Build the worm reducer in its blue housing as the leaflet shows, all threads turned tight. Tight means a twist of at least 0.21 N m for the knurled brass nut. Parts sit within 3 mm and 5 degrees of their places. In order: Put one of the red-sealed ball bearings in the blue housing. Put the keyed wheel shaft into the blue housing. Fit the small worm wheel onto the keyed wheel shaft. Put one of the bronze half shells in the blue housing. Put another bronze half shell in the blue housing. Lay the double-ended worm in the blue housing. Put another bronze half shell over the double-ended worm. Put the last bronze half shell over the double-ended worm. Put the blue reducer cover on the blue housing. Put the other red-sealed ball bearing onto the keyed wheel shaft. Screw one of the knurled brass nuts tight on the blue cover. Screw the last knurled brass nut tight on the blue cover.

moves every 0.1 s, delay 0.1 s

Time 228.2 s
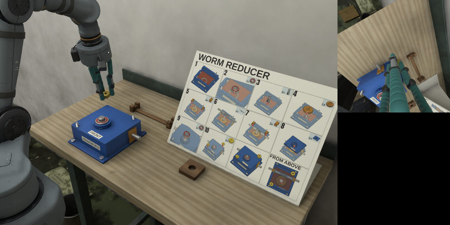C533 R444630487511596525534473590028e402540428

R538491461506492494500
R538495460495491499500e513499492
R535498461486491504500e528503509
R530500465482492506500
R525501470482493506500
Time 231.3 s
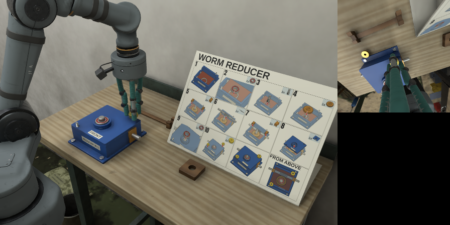C533 R466635461500600500588500452028e419544430

R501502500500556500500
R501502500500557500500
R501502500500557500500
R501502500500556500500
R501502500500556500500
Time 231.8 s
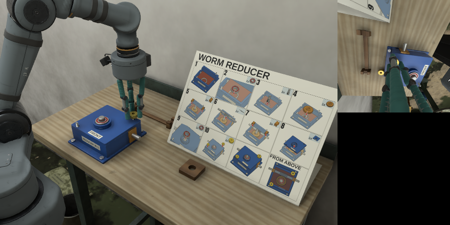C533 R466635461500600500502500400028e418545431

R501502500500556500500
R501502500500556500500
R501502500500556500500
R501502500500557501500
R501502500500556501500
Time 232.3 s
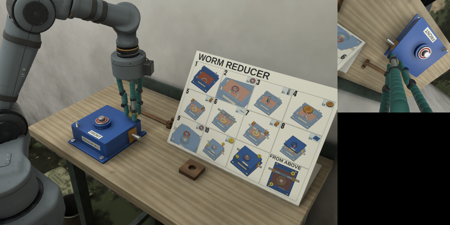C533 R466635461500600500410500457028e418546431

R500502500500556500500e499505501
R500502500500557500500
R500502500500556500500
R501502500499556500500
R501502500499553500510
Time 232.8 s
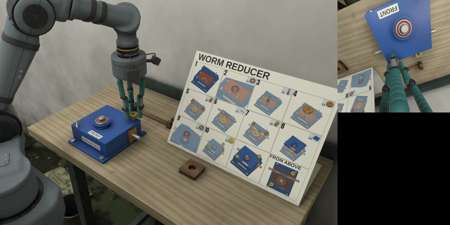C533 R466635461500600500412500547028e417548431

R501502500500535500508
R501502500500511500500
R500500500500482500500
R499499500500459500500
R499500501500450500500
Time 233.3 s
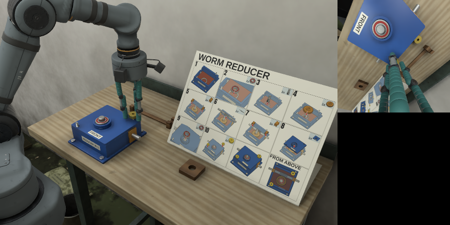C533 R466635461500600500423500564037e417547431

R500500500500449500500e501501501
R500500500500448500500
R500500500500448500500
R501500500500449500500
R501500500500449500500
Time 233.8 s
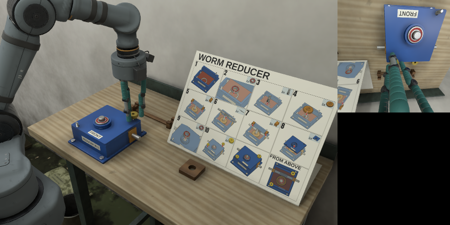C533 R466635461500600500407500464037e418547431

R500500500500448500500
R499500500500448500500
R500500500500449500500
R500500500500449501500
R500500500500448501500
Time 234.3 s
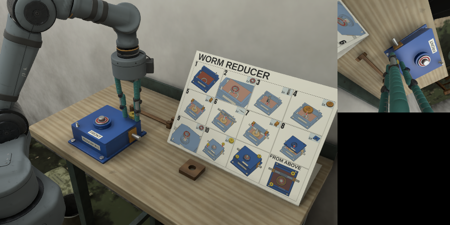C533 R466635461500600500468500405037e419545431

R500500500501448500500e500501499
R500500500501449500500
R499500500500449500500
R500500500500448500500
R501500500500448500500
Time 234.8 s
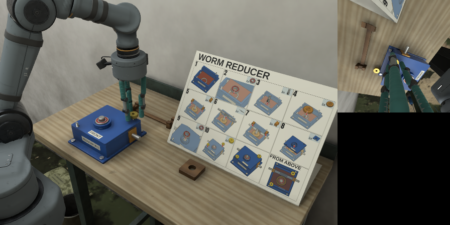C533 R466635461500600500560500420037e419545430

R500500500500449500500
R500500500500449500500
R500500500500448500500
R500500500500448500500
R500501499500449500500
